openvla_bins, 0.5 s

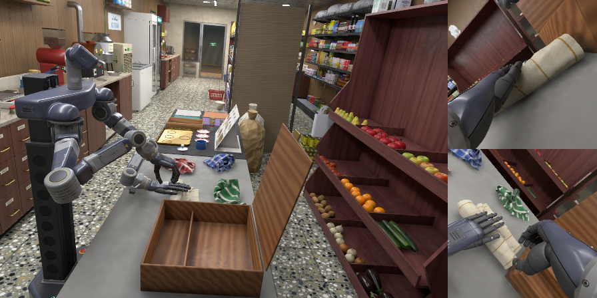R -245 133 1318, -1 93 37, 92 -13 36, 34, tips 15 22 124, 21 72 125, 4 71 125, -12 72 122, -28 74 110. L -248 254 1475, 49 82 30, -87 46 15, 29, tips 55 -104 74, 27 -144 97, 4 -153 102, -18 -144 98, -39 -120 88. Base. Camera 745, 8 -94 -33

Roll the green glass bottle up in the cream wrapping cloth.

128 128 128 128 128 128 91 128 128 128 128 128 128 128 128 128 128 128 128 128 128 128 148 129 128 128 128 128 80 128 129 129 128 128 128 128 128 128 128 128 128 128 129 129 128 128 128
